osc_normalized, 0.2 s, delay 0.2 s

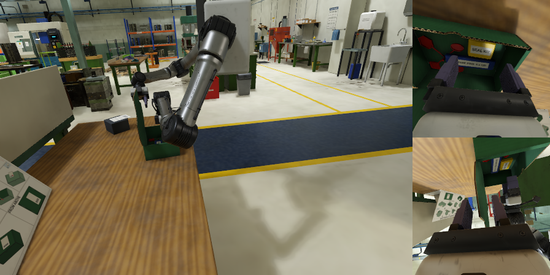R 473 -88 996, -17 71 -68, -97 -23 1, 41. L 309 98 898, 1 -1 -100, -22 98 -1, 84. Base. Camera 77 1099 1332, 3 -90 -43, -100 -1 -6

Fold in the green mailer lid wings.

[0.000, 0.000, 0.000, 0.000, 0.000, 0.000, 0.14, 0.028, 0.043, 0.212, -0.089, -0.084, -0.297, -0.79, 0.000, 0.000, 0.000]
